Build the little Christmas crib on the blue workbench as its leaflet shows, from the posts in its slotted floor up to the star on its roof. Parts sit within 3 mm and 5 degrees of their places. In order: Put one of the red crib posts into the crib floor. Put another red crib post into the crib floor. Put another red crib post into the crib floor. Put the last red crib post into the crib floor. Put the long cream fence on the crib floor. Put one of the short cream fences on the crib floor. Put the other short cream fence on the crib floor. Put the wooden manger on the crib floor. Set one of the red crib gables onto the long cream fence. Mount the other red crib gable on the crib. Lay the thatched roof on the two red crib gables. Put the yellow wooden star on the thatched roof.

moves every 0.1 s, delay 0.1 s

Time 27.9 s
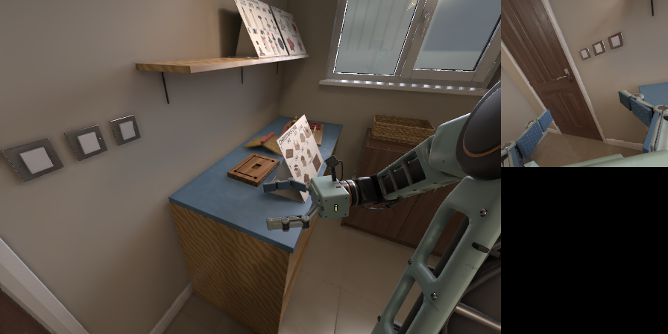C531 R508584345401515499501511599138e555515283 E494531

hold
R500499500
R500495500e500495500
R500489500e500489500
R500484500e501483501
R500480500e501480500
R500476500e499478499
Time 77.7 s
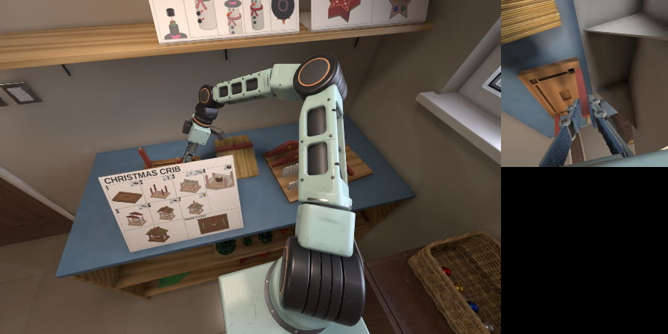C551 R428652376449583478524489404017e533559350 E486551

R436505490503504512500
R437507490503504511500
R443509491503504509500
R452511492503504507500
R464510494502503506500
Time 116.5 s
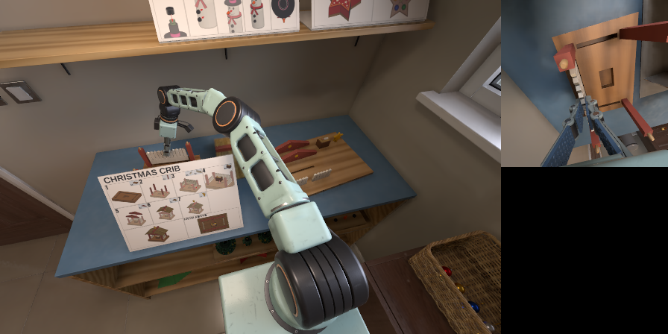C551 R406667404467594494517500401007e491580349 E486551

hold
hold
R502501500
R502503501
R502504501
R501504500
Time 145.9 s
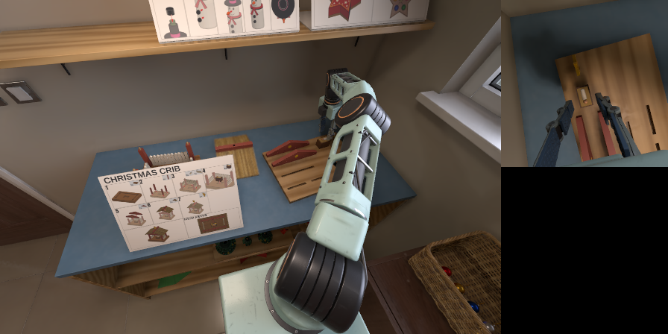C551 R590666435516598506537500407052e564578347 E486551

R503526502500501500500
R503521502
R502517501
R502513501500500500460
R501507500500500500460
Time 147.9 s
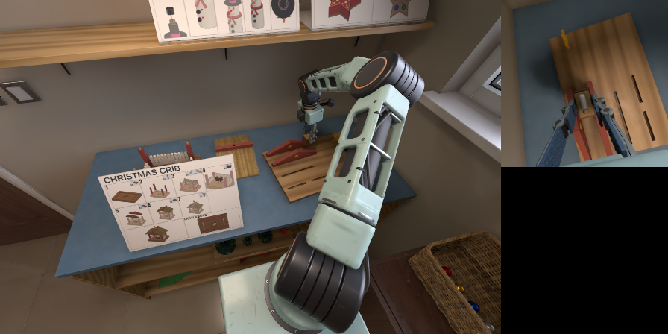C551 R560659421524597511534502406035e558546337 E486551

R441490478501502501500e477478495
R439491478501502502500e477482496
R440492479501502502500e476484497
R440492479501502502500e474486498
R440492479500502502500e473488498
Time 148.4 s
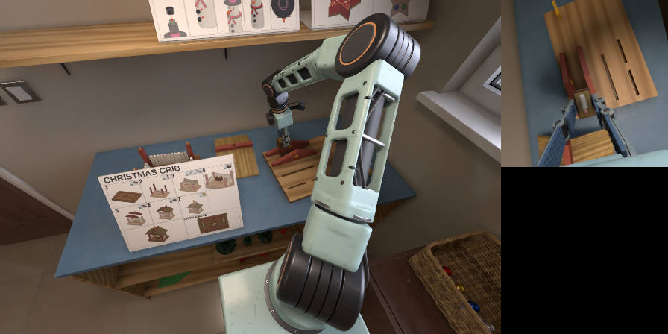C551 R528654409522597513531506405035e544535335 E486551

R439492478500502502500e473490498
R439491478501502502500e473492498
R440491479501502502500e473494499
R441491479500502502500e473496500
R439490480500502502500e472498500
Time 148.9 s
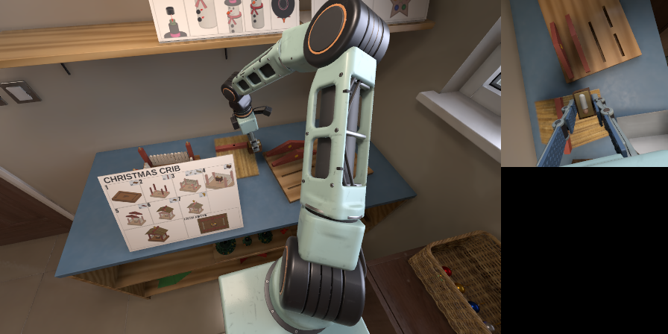C551 R496649397520597514527509404035e529531334 E486551

R439490480500502502500
R439490481499502502500
R439489484499502503500
R438489486498502503500
R438489488497502502500
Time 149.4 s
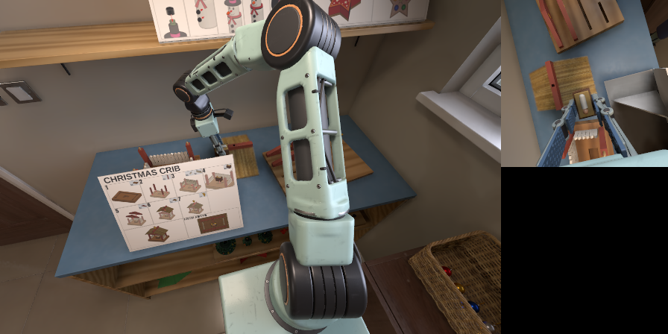C551 R463643387517598513523509403035e512533334 E486551

R437491491497501502500e464520507
R436493493498501502500e462524506
R438497493499501502500e459526503
R440509494501501502500e458529501
R447523497
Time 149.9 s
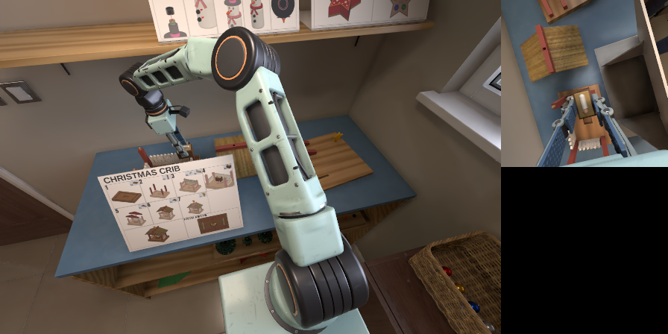C551 R429640382514599508520505402035e490547337 E486551

R458539502
R469551506500501500500
R478554509499501499500
R484549510498501499500
R489539509498501499500
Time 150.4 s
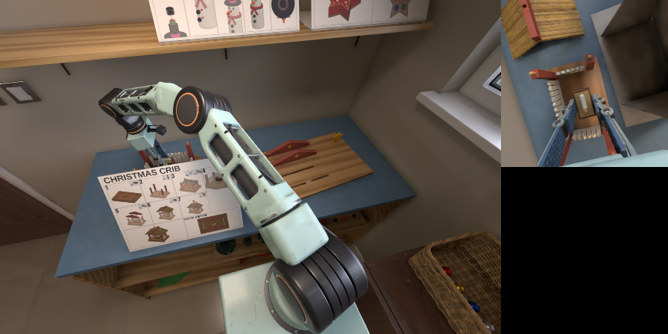C551 R410663384516598506518502402035e470575335 E486551

R494527507499501499500
R497515505
R499505502500500500500
R500500501
hold
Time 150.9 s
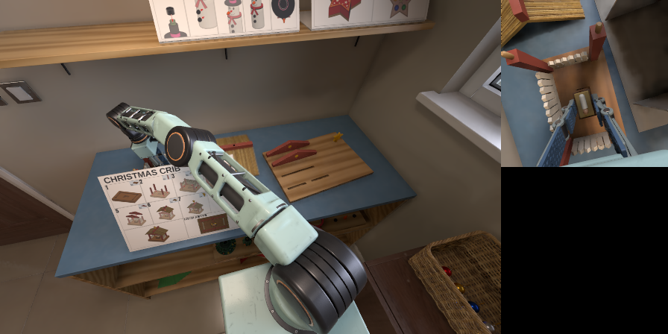C551 R407673386518598503517500401035e464587332 E486551

hold
hold
R501501500
R501502500
R500503500
R500504500
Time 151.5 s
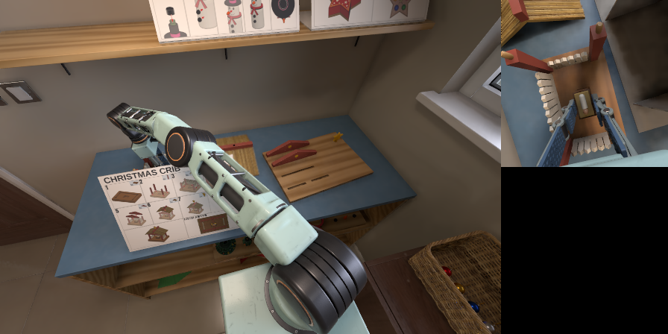C551 R408674386518598503517500401035e464587332 E486551

R500504499500501500500
R500503500
R500503500
R500504500
R500505500
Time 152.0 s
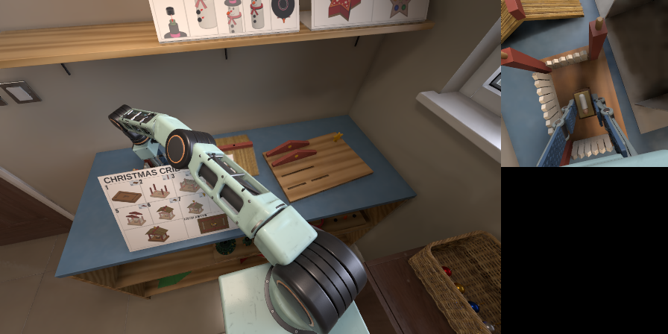C551 R408676386518598503516500401035e464589332 E486551

R500505500
R500505500
R500505500
R500505500
R500504500
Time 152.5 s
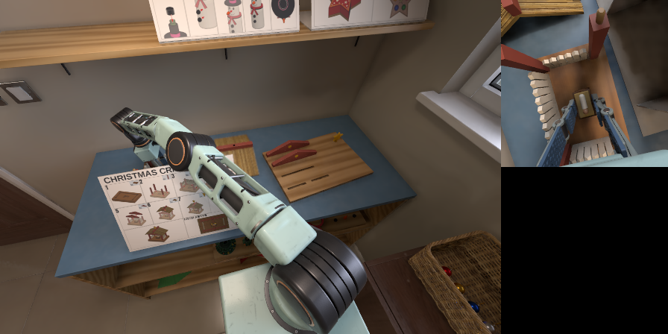C551 R408679386518598503516500401035e464591332 E486551

R500503500
R500502500
hold
R500501500
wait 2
R500501500500500500514
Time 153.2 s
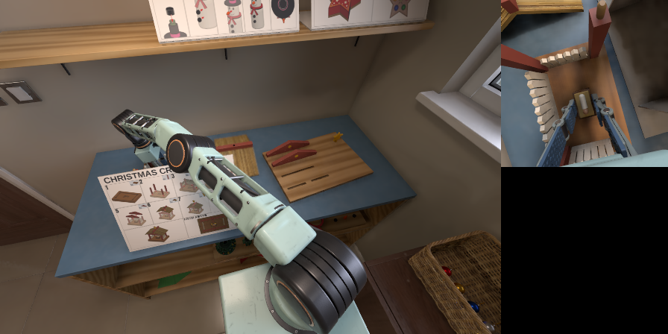C551 R408680386518598503516500401035e463591332 E486551

hold
hold
hold
R499493500
R497480500
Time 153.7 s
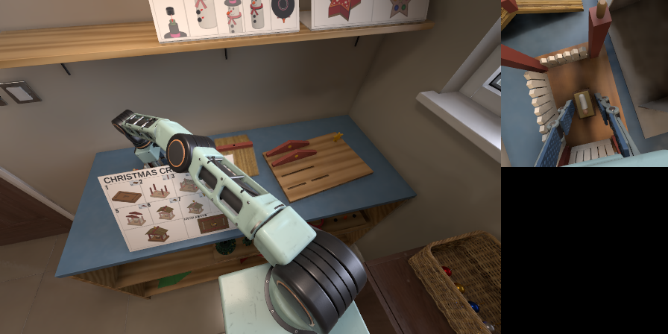C551 R408679386518598503516500401049e464591332 E486551

R497473501500499500485
R500474504499498500500
R506474511499497501500
R511471519498496503500
R520473530498496507500
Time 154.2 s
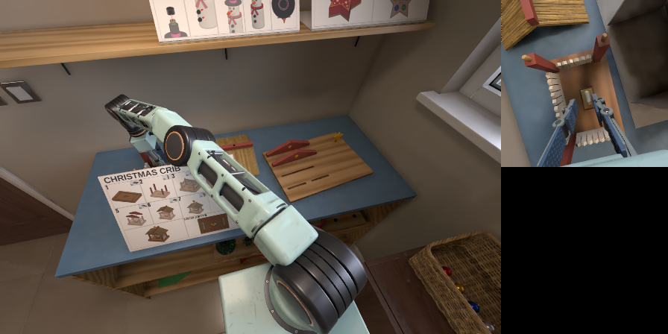C551 R409664391515599502521499402034e465584333 E486551

R529483539497496510500
R538491540498497511500e551481532
R542496531498498512500e563473531
R543498519499499512500e569468525
R546499512499500511500e567470517
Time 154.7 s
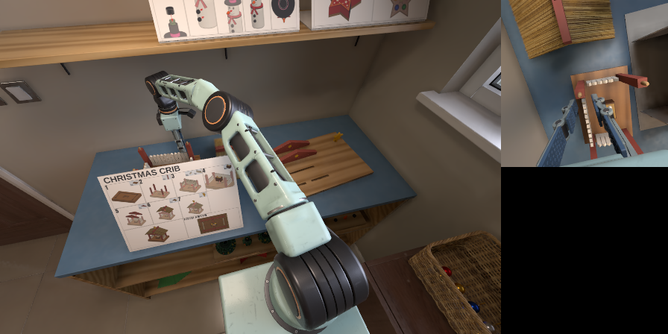C551 R429659408495600499525500403034e493571348 E486551

R549500507498499511500e568476511
R554501503497498512500e571483508
R559501499496498513500e575489503
R561501496496498513500e575495498
R564502495495497513500
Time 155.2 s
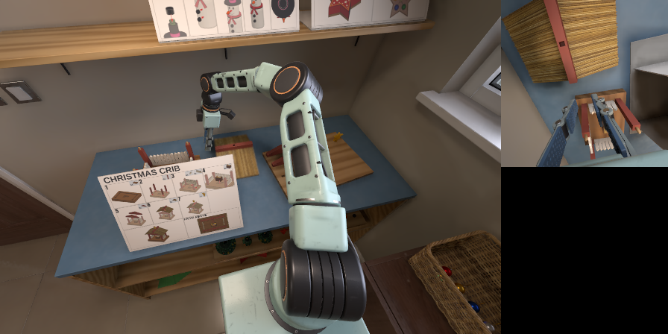C551 R458659409473596494528502404034e533562351 E486551

R564502494494496512500
R565503495494497511500
R564502496495497510500
R564503498496497509500
R565503499496498508500e540523487
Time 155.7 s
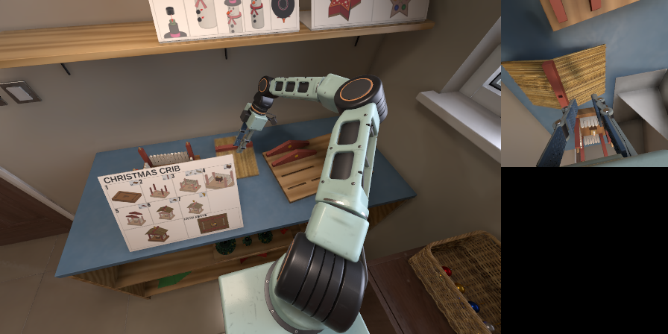C551 R493660407454588485533501406034e564568345 E486551

R565504500496498507500e534524487
R564505502497498505500e525522489
R564507503497499504500
R563509504498499504500
R561512505498499503500
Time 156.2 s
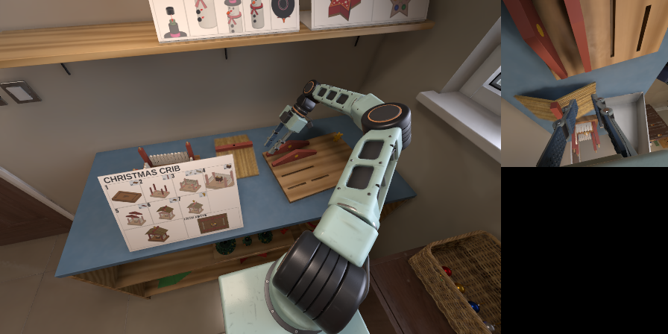C551 R529663408445581479535500406034e578581339 E486551

R554515507499499502500
R544517507
R531516506500500500500
R518511505
R506505503
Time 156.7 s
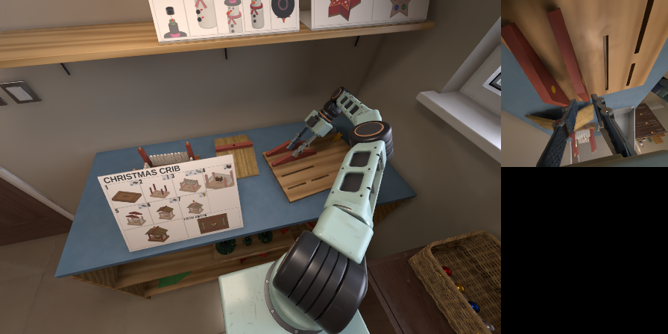C551 R550671411443579478536500407034e574594342 E486551

R501501501500499499500
hold
hold
hold
R495510499
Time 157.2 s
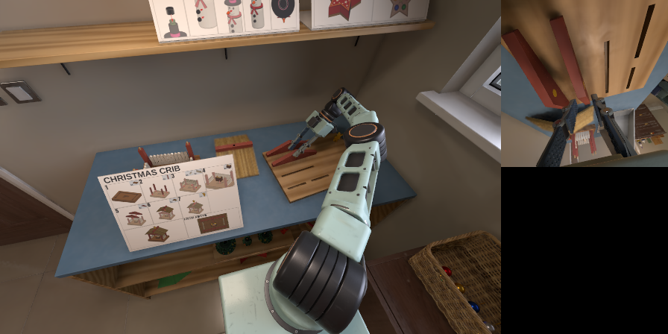C551 R550671411444580478537500407034e573594343 E486551

R491519497
R490522497
R492518498
R493515497
R495511498500500500466
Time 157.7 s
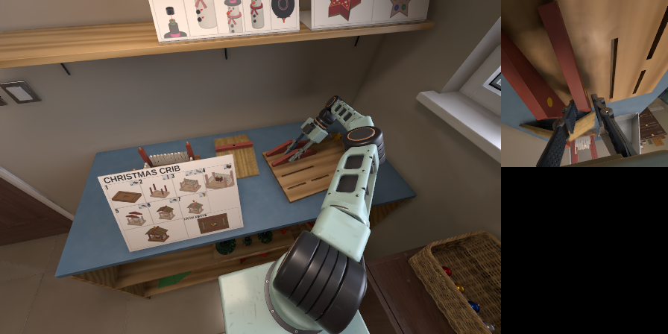C551 R546681409444579477537500407034e573598342 E486551

R498505499
hold
hold
hold
hold
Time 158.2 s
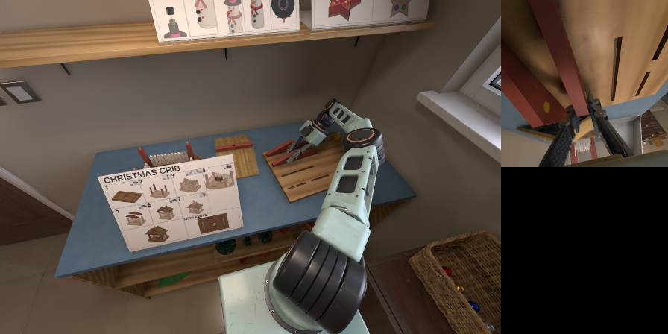C551 R545682409444579477537500407018e573598342 E486551

R499498500
R494493499500501500500
R487486498
R476482496501501500500e514481492
R465481495501502500500
R455480493500503500500
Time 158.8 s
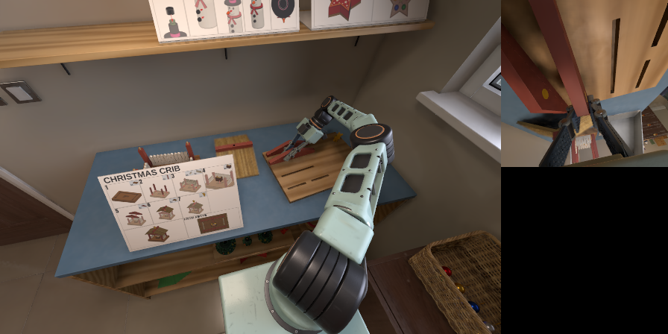C551 R537677408444580479535500406018e578590339 E486551

R446478492500503500500
R441479492500503500500
R440480492500503501500
R439482492500503501500e489483505
R439483493500503500500e485485507
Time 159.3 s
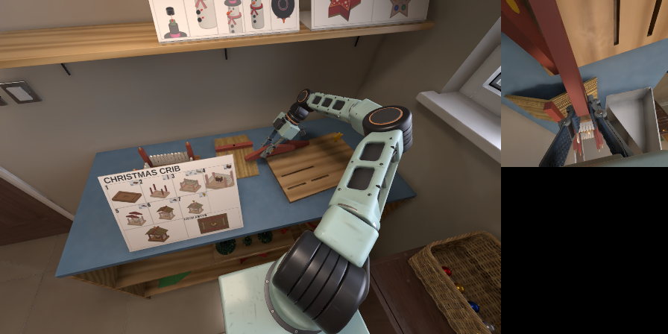C551 R507666404443580483530500405018e576577340 E486551

R438484493500503500500
R438485493500503501500
R439485493499503501500
R439485494500503500500
R438486494500503500500
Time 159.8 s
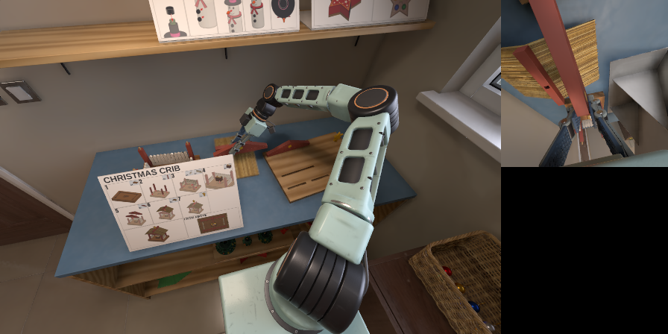C551 R473657400442580485524500403018e562568346 E486551

R437486494500503501500
R438486495500503501500e465493510
R438486495500503500500e462494509
R437486496500503500500
R438486498
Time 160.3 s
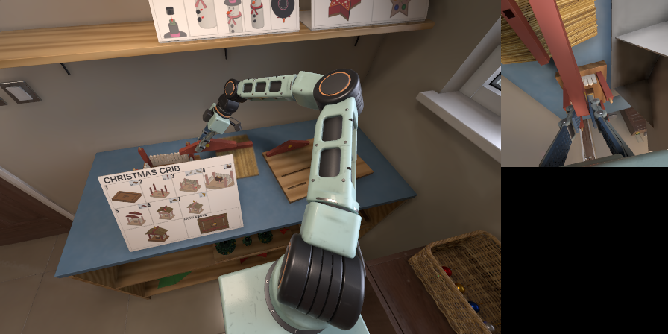C551 R439650397441580487519499402018e540564351 E486551

R438487501501502501500
R439489505501502501500
R442493509
R449498512
R463504512
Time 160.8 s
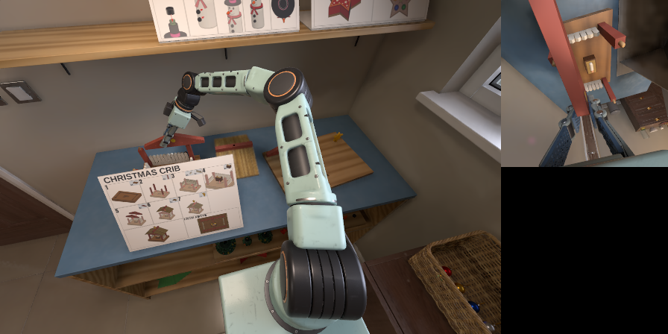C551 R407644399441580489518499402018e512569353 E486551

R475506511
R487504507
hold
R500500501
hold
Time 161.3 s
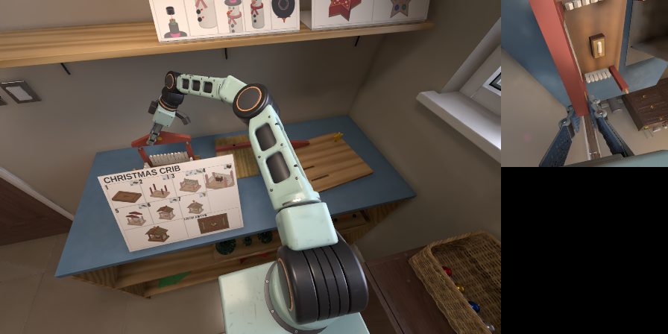C551 R397646403441580490517500401018e503574352 E486551

hold
hold
hold
R500501500
R500503500
R500504500500499501500
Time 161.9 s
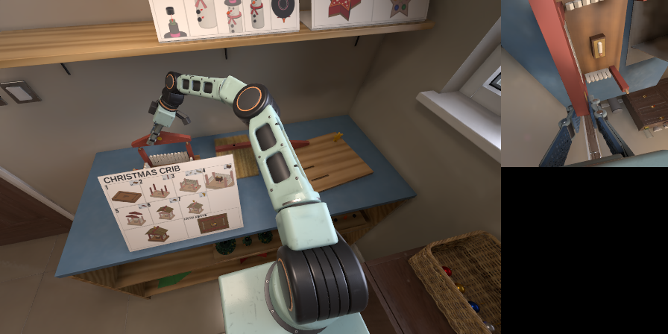C551 R397647403441580490517500401018e503574352 E486551

R500503500
R500503501
R500503501
R500504500
R500504500
